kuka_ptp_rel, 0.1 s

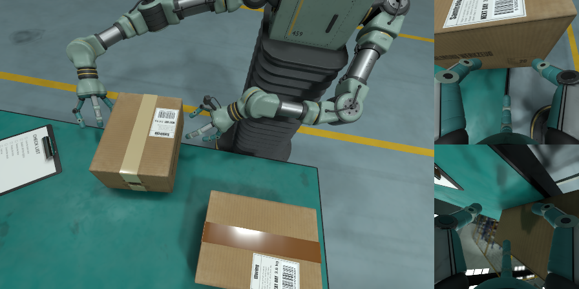R joints 18 71 -12 48 -79 72 5, 480 -682 880, 71 29 -64, -27 95 13, 96, tips 0 -56 147, 49 28 146, -49 28 147. L joints 63 -11 -84 79 -142 52 -71, 441 -339 889, 16 -75 -64, -87 -41 26, 96, tips 0 56 146, 49 -28 147, -48 -28 147. Torso joints 365. Camera 863 -252 1523, -51 -1 -86, -16 98 9

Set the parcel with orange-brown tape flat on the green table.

R: PTP_REL {A1 4.61, A2 0.96, A3 -2.32, A4 -0.27, A5 -2.50, A6 2.80, A7 -2.00}
R: GRIP(96.1)
L: PTP_REL {A1 1.11, A2 2.19, A3 0.43, A4 1.39, A5 1.98, A6 0.45, A7 -1.31}
L: GRIP(97.5)
L: SET_thumb({thumb_x 0.0, thumb_y 2.2, thumb_z -0.3})
L: SET_index({index_x 1.8, index_y -1.5, index_z 0.0})
L: SET_middle({middle_x -2.4, middle_y -0.8, middle_z 0.2})
